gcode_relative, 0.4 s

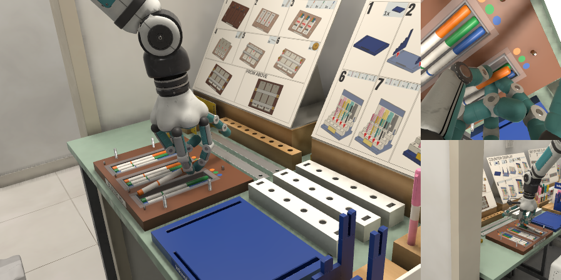R 510 -184 49, 10 0 -100, 0 -100 0, 8, tips 0 -10 146, 110 -36 130, 8 11 146, -7 11 147, 20 7 93. Base. Camera 205 -822 392, 45 81 -39, 85 -52 -9

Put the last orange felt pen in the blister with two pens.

G91 G1 X1.3 Y0.4 Z-13.1 A0.0 B0.8 C-1.0 S0.0
